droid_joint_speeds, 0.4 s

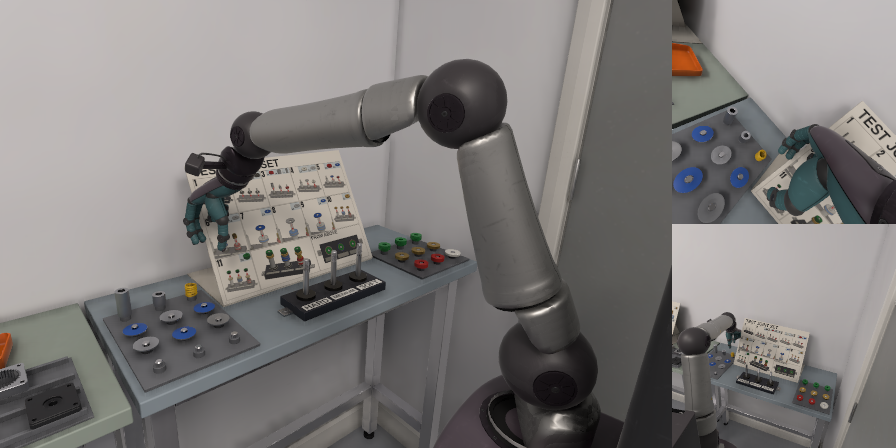R joints -26 24 -22 78 11 42 -3, 645 112 131, 0 0 -100, 100 10 0, 49, tips 15 15 124, 24 78 125, 7 79 125, -10 40 65, -22 39 59. Torso joints 486. Base. Camera -28 547 428, 61 -73 -32, -76 -64 3

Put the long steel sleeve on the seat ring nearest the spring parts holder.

[-0.15, 0.50, 0.02, -0.71, -0.07, 0.22, 0.33, 0.49, 0.000, 0.000, 0.000, 0.000, 0.000, 0.000, 0.000, 0.000, 0.000, 0.000, 0.000, 0.000, 0.000, 0.000, 0.000, -0.001, 0.000, 0.000, 0.000]
